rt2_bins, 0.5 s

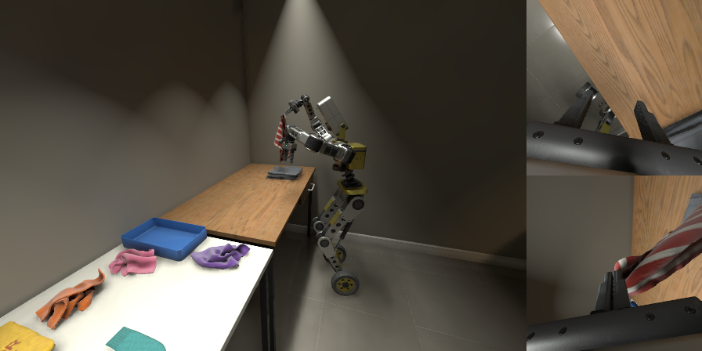R 431 -358 1377, 82 0 -57, -57 0 -82, 2. L 412 138 1082, 8 4 -100, 51 -86 0, 66. Base. Camera 445 1619 1430, 9 -95 -29, -100 -9 -3

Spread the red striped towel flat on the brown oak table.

0 128 128 128 128 128 128 251 128 128 128 128 128 128 101 138 130 192
